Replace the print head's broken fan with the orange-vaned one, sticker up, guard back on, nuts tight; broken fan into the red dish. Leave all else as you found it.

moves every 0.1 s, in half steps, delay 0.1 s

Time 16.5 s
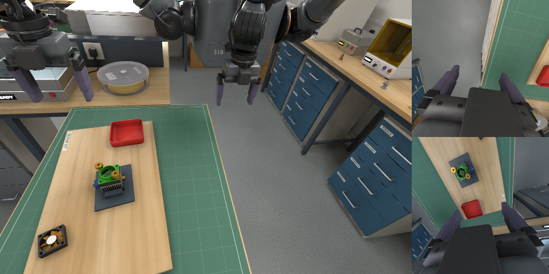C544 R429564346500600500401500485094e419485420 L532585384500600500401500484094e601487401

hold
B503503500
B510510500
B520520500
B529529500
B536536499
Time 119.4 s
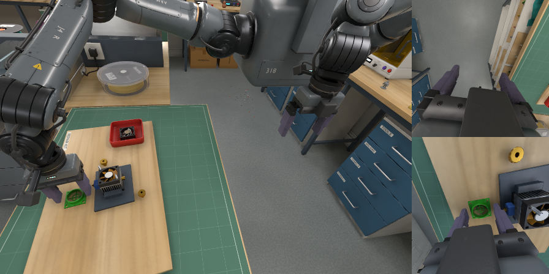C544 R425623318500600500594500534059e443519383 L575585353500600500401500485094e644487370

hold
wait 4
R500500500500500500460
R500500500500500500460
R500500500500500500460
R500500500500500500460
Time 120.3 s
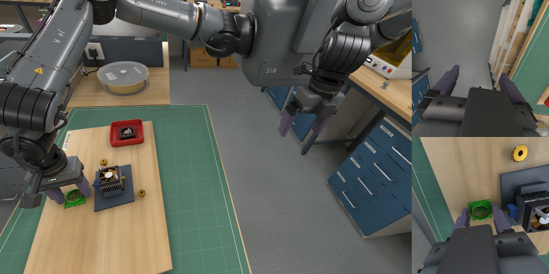C544 R425624318500600500594500534046e443519383 L575585353500600500401500485094e644487370

R500500500500500500490
R500500500500500500490
R500492500500500500490
R500476500
R503452500
R504432502
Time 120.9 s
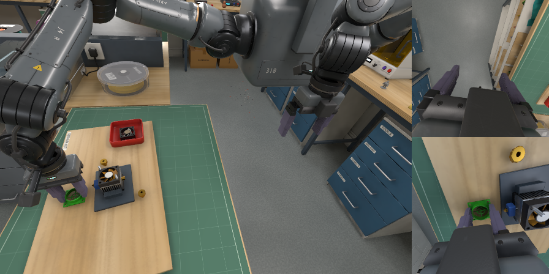C544 R425622318500600500594500534040e443518383 L575585353500600500401500485094e644487370

R509422505
R518420509
R536436515
R553466524
R564488527
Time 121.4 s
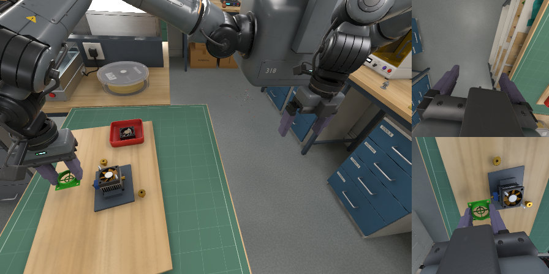C544 R429602320500600499594500534040e445507390 L575585353500600500401500485094e644487370

R565498529
R559502524
R548504520
R531506513
R514512507
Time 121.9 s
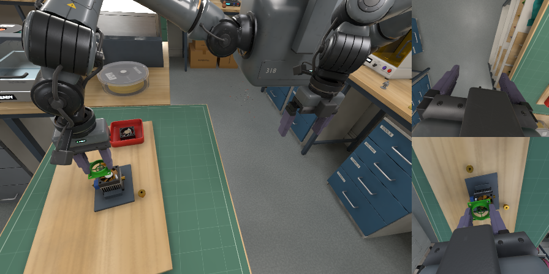C544 R445601327500600500594501534040e444506397 L575585353500600500401500485094e644487370

R504512502
R500506500
hold
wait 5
R500502500
R500504500
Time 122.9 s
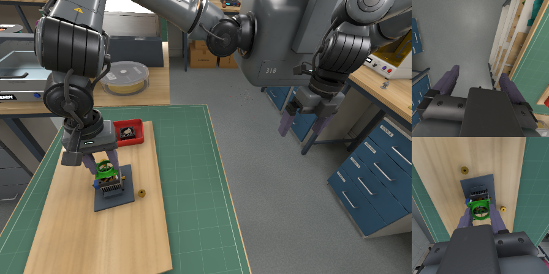C544 R447603328500600500594500534040e443507397 L575585353500600500401500485094e644487370

R500506500
hold
R500504500
R500506500
R500508500
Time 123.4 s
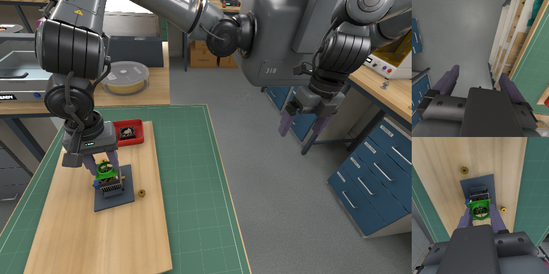C544 R447604328500600500594500534040e443508397 L575585353500600500401500485094e644487370

R500506500
hold
hold
hold
R500508500
R500516500
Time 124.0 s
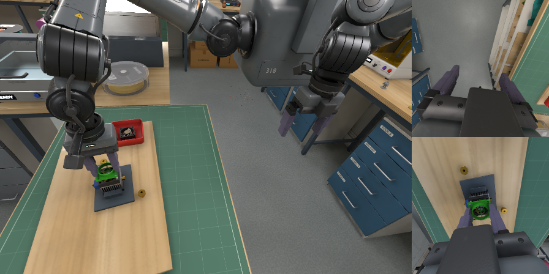C544 R447605328500600500594500534040e443508397 L575585353500600500401500485094e644487370

R500518500
R500514500
R500508500
hold
hold
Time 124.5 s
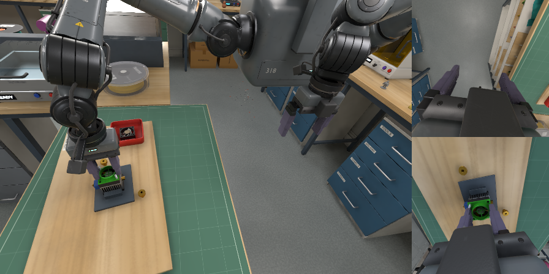C544 R447609328500600500594500534040e442510396 L575585353500600500401500485094e644487370

R500502500500500500510
R500502500500500500509
hold
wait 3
R500492500
R500476500
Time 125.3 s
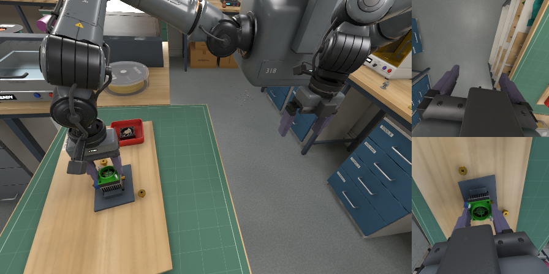C544 R447609328500600500594500534049e442510396 L575585353500600500401500485094e644487370

R512470495500486500500
R532474489500462500500
R557486484500442500500
R575494477500426500500
R577512478500420500500
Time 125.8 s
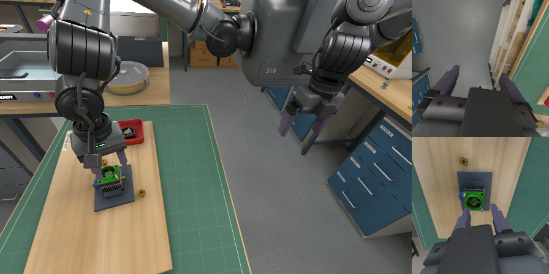C544 R454603325500600500582500557049e445506394 L575585353500600500401500485094e644487370

R564534481500422500500
R542548488500432500500
R521552493500444500500
R507544496500458500500
R502530499499478498500
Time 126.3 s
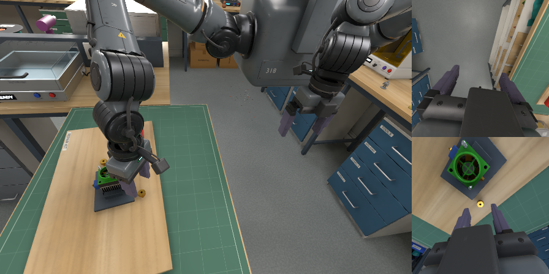C544 R468612321499600500528500596049e450504383 L575585353500600500401500485094e644487370

R500516500499492498500
R498506501
R499502498500500500500
hold
hold
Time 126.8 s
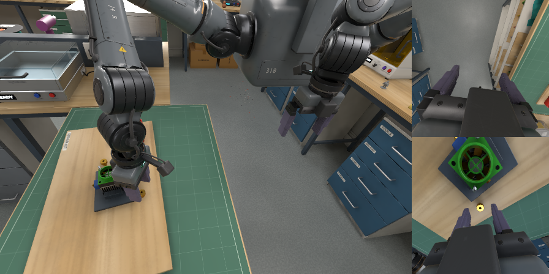C544 R469617321500600500517500599049e450506381 L575585353500600500401500485094e644487370

hold
R500512500500500500483
R499524498
R499526498
R500520500
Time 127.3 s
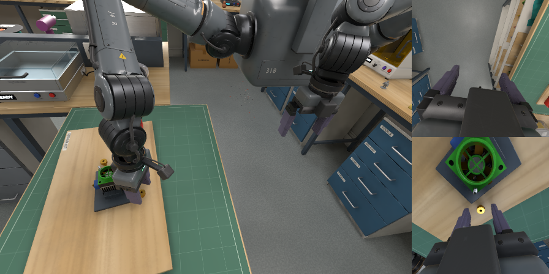C544 R468620321500600500517500599047e450507380 L575585353500600500401500485094e644487370

hold
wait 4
R500500500500500500468
hold
hold
hold
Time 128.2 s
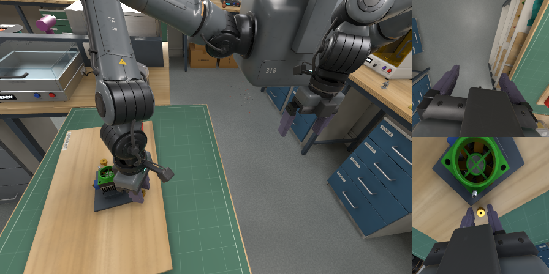C544 R469622321500600500517500599032e449508379 L575585353500600500401500485094e644487370

hold
hold
R500492500
R500476500500498500500
R497454500500494500500
